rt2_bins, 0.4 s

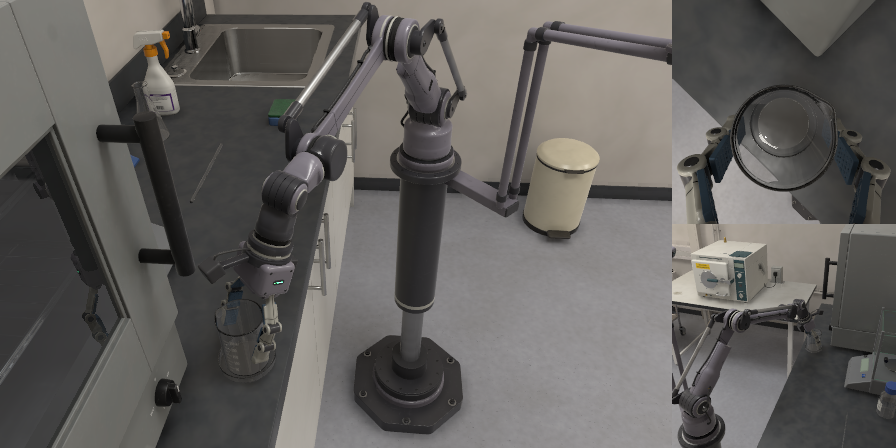R 641 239 56, 40 -1 -92, -2 -100 0, 81. Camera 860 761 695, -48 -62 -62, -78 63 -3

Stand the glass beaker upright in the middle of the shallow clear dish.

0 127 129 130 128 127 128 0
